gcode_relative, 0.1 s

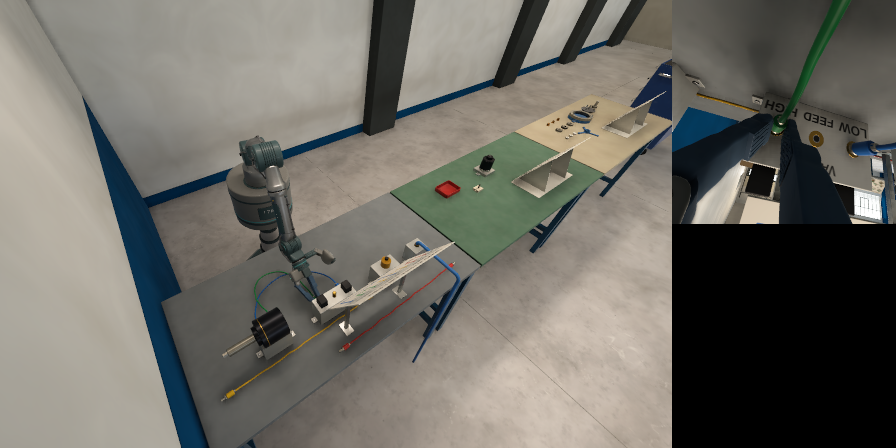R 766 -33 61, 77 9 -63, -12 99 0, 15. Base. Camera 1373 -310 1196, -60 36 -72, 50 87 2

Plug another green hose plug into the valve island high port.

G91 G1 X0.7 Y0.1 Z0.4 A0.0 B0.0 C0.0 S28.4
M100 (base) -0.3 -0.1 0.0
